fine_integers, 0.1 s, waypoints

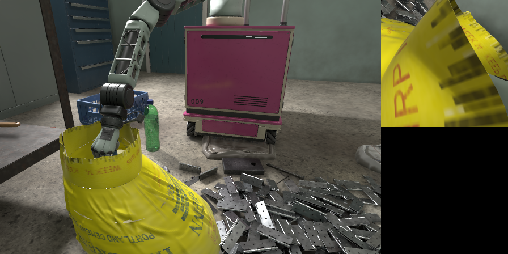R 1077 -272 220, 0 -9 -100, 98 18 -1, 19, tips 14 17 91, 14 60 92, 5 37 53, -9 37 47, -18 35 43. Camera 1603 121 599, -89 -25 -38, -27 96 0
107652,-27177,21996,19690,23718,-1025,1854,1362,1745,9108,1445,5980,9224,516,3738,5320,-887,3657,4700,-1840,3484,4321

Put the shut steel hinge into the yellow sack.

107587,-27201,21027,19663,23700,-1013,379,1416,2543,8874,1482,5097,8895,514,3711,5363,-857,3632,4715,-1805,3482,4322
